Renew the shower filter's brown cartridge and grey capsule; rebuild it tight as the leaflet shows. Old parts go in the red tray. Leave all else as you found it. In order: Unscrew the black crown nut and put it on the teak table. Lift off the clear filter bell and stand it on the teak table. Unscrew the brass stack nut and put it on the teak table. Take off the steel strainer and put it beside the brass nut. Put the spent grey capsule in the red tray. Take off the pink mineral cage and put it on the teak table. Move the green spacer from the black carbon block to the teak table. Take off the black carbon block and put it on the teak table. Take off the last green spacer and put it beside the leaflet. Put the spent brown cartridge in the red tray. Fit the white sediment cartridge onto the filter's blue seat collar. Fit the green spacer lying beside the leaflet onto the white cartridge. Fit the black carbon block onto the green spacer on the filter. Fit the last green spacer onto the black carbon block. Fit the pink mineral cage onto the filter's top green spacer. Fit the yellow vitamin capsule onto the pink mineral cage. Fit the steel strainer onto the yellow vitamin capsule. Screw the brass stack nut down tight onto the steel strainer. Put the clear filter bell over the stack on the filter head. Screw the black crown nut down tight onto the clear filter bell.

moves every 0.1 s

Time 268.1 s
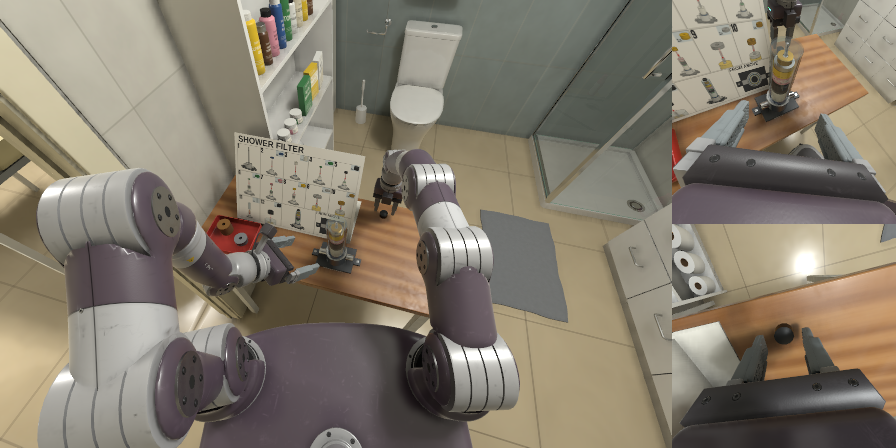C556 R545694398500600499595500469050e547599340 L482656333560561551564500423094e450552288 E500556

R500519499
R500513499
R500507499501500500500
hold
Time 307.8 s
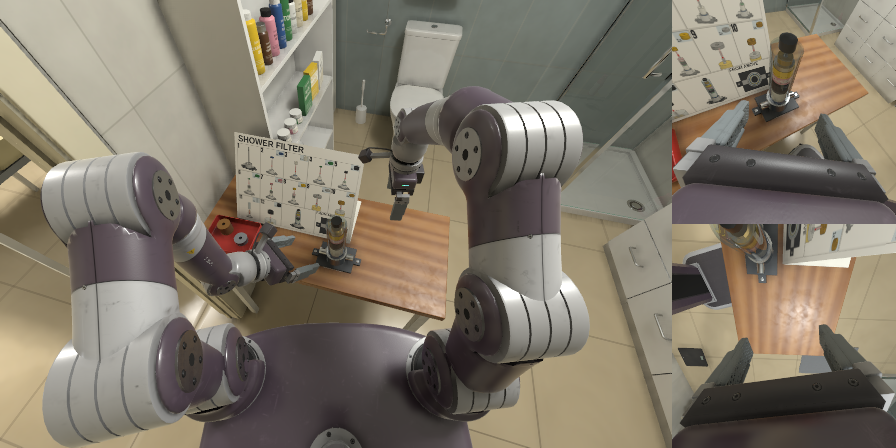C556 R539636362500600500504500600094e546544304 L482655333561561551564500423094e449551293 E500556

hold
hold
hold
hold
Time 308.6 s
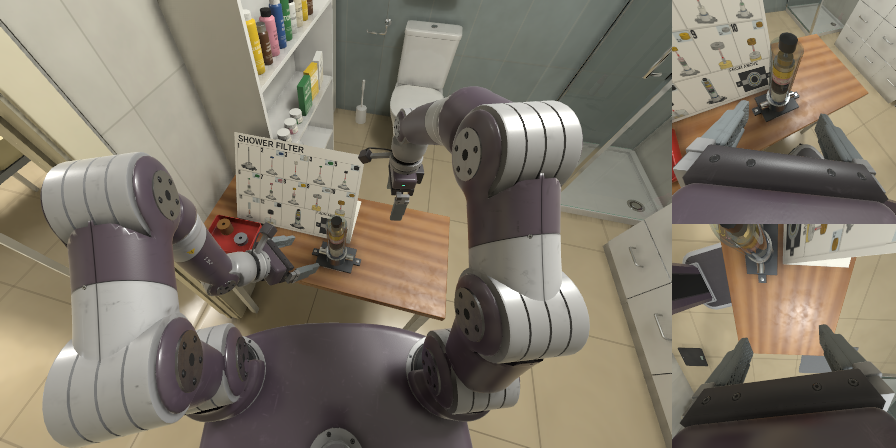C556 R539636362500600500504500600094e546544304 L482655333561561551564500423094e449551293 E500556

done
